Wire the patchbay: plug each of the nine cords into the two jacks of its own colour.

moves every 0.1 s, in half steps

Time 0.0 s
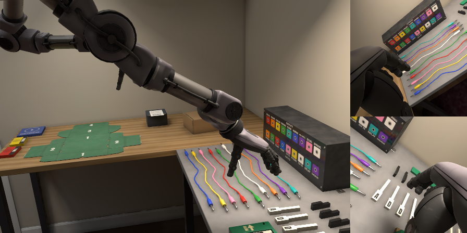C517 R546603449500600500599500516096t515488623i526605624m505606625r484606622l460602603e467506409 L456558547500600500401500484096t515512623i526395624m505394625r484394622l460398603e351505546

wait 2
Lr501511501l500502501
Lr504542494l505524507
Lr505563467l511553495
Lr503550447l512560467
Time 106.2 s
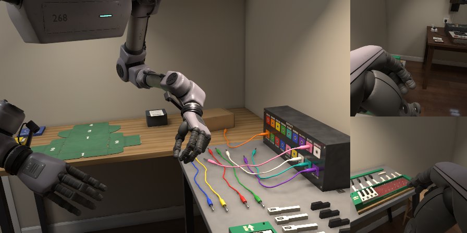C517 R445586405557575534568479430096t515488623i526605624m505606625r484606622l460602603e353540469 L497588447453575454444516581022t515472624i522435625m505434625r489460566l473462559e455541549

L484478489484502491500
L495490495493500495500
L500498498
hold
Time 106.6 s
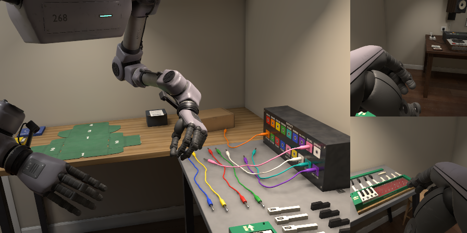C517 R445586405557575534568479430096t515488623i526605624m505606625r484606622l460602603e353540469 L495586446456575450445521581022t515472624i522435625m505434625r489460566l473462559e451540549

hold
hold
Rr501494501l500499500
Rr503467498l504482506
Rr505439474l510452499
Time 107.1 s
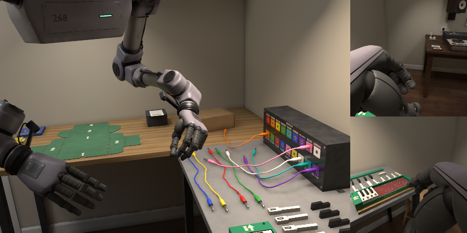C517 R445586405557575534568479430096t515488623i526605624m505606625r485595623l461597605e353540469 L496586446456575450445521581022t515472624i522435625m505434625r489460566l473462559e451540549

Rr504446453l512439473
Rr502471450l508458454
Rr500493470l502485460
hold
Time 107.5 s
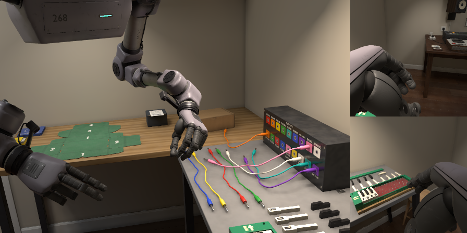C517 R445586405557575534568479430096t515488623i526605624m505606625r489540570l473537566e353540469 L496586446456575450445521581022t515472624i522435625m505434625r489460566l473462559e451540549

Rr500500496l500500494
E494500
E477500
Rl500500499 E448500
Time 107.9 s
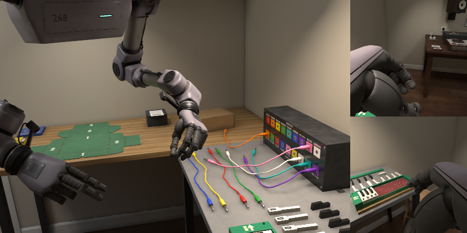C517 R445586405557575534568479430096t515488623i526605624m505606625r489540566l473537560e353540469 L496586446456575450445521581022t515472624i522435625m505434625r489460566l473462559e451540549

E415500
E384500
E361500
E345500
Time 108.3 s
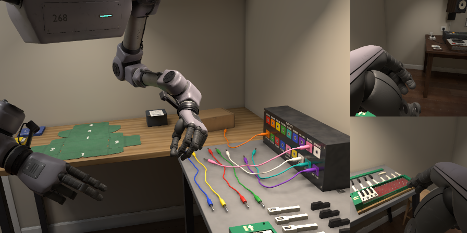C517 R445586405557575534568479430096t515488623i526605624m505606625r489540566l473537559e353540469 L496586446456575450445521581022t515472624i522435625m505434625r489460566l473462559e451540549

E340500
E344500
E359500
E383500
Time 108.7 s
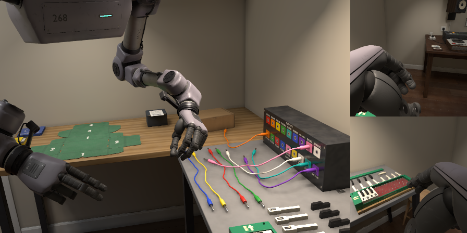C517 R445586405557575534568479430096t515488623i526605624m505606625r489540566l473537559e353540469 L496586446456575450445521581022t515472624i522435625m505434625r489460566l473462559e451540549

E415500
hold
hold
hold
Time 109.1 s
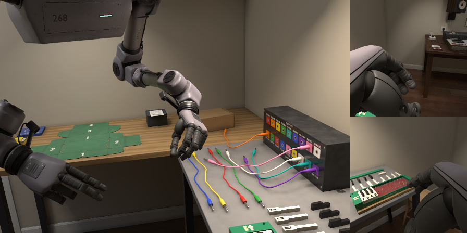C517 R445586405557575534568479430096t515488623i526605624m505606625r489540566l473537559e353540469 L496586446456575450445521581022t515472624i522435625m505434625r489460566l473462559e451540549

hold
hold
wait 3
B500502503
B500503509
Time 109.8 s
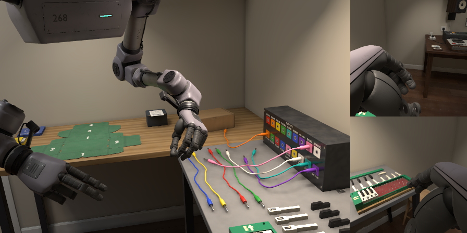C517 R445586405557575534568479430096t515488623i526605624m505606625r489540566l473537559e353540469 L496586446456575450445521581022t515472624i522435625m505434625r489460566l473462559e451540549

B500505515
B500507521
B500509527
B500511533
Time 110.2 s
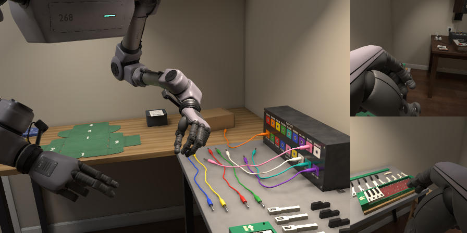C517 R450586407555575536572479433096t515488623i526605624m505606625r489540566l473537559e356540466 L499586451458575448441521578022t515472624i522435625m505434625r489460566l473462559e449540552

B499513537
B499515543
B499517549
B499518554
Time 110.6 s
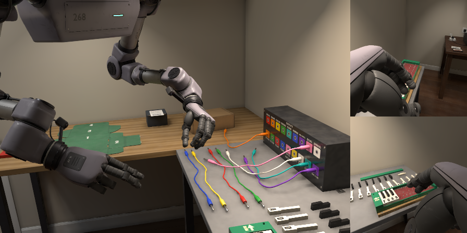C517 R462586414551575542579479442096t515488623i526605624m505606625r489540566l473537559e362540461 L505586463464575444432521571022t515472624i522435625m505434625r489460566l473462559e444540558

B499520559
B498522564
B498523566
B498524571
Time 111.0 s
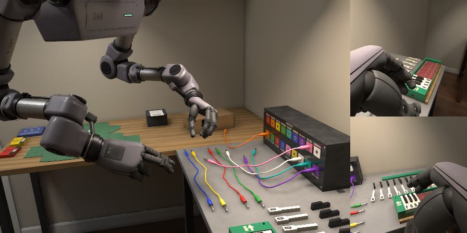C517 R480586429542575552589479459096t515488623i526605624m505606625r489540566l473537559e372540456 L513586485476575438420521556022t515472624i522435625m505434625r489460566l473462559e435540566

B498525576
B498526578
B498527579
B497528583
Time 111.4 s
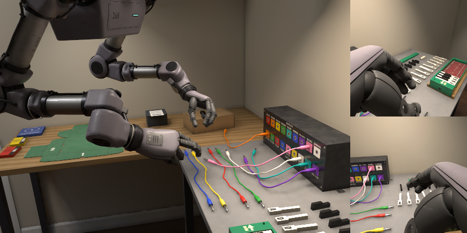C517 R495586446531575559595479477096t515488623i526605624m505606625r489540566l473537559e385540451 L516586508489575434410521539022t515472624i522435625m505434625r489460566l473462559e422540573

B497529586
B497529588
B497530589
B497530589
